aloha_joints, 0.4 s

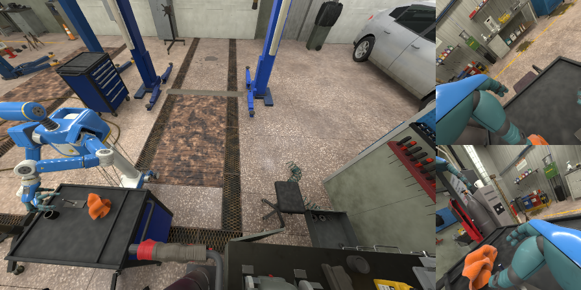R joints 26 27 -34 110 -110 39 -131, 497 97 1201, -28 91 -30, 95 30 3, 77, tips 15 1 125, 21 93 126, 4 92 126. L joints 67 76 -29 113 77 -95 48, 545 257 1407, 0 0 -100, -100 0 0, 96, tips 15 12 123, 21 -106 124, 4 -106 125. Torso joints 817. Base. Camera 740 1269 2273, -60 -3 -80, -6 100 1
[1.173, 1.330, -0.512, 1.976, 1.349, -1.657, 0.840, 1.00, 0.015, 0.012, 0.123, 0.021, -0.106, 0.124, 0.004, -0.106, 0.125, 0.450, 0.466, -0.591, 1.915, -1.925, 0.677, -2.286, 0.80, 0.015, 0.001, 0.125, 0.021, 0.093, 0.126, 0.004, 0.092, 0.126, 0.817, 0.000, 0.000, 0.000]

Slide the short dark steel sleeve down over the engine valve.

[1.173, 1.331, -0.512, 1.977, 1.349, -1.657, 0.840, 1.00, 0.015, 0.012, 0.123, 0.021, -0.106, 0.124, 0.004, -0.106, 0.125, 0.608, 0.547, -0.613, 1.951, -2.108, 0.890, -2.136, 0.83, 0.015, 0.000, 0.124, 0.021, 0.094, 0.126, 0.004, 0.094, 0.125, 0.817, 0.000, 0.000, 0.000]
